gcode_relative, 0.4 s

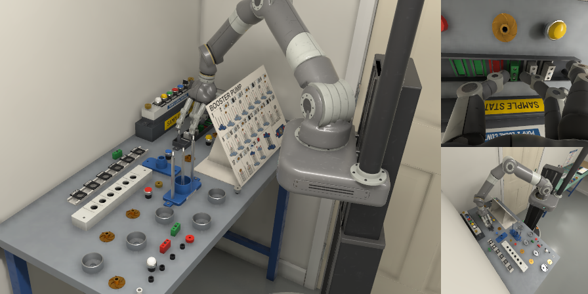R 504 -459 905, 11 7 -99, 31 94 10, 19, tips 0 -22 176, 30 102 172, 0 20 178, -30 105 172. Base. Camera 139 1292 1903, 13 -84 -53, -98 -19 6

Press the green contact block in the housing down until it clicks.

G91 G1 X0.0 Y-0.2 Z13.6 A0.0 B0.0 C0.0 S20.8
M100 (thumb) 0.0 -1.3 0.0
M100 (index) 0.0 10.7 -7.9
M100 (ring) 0.0 11.9 -9.5
